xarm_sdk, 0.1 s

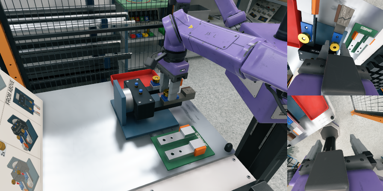R 378 -192 235, 0 0 -100, 0 -100 0, 94. L 447 121 118, 0 0 -100, -44 90 0, 39. Base. Camera 565 640 502, -6 -79 -61, -100 4 5
right.set_servo_cartesian([378.1, -192.4, 234.5, -179.9, -0.1, 0.1])
right.set_gripper_position(850)
left.set_servo_cartesian([447.4, 120.5, 117.6, 179.9, 0.2, -153.7])
left.set_gripper_position(349)
base.move(0.0, 0.0, 0.0)

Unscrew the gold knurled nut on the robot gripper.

right.set_servo_cartesian([378.2, -192.3, 234.5, -180.0, -0.1, 0.1])
left.set_servo_cartesian([447.4, 120.4, 117.3, 179.9, 0.1, -188.7])
base.move(0.2, 0.0, 0.0)
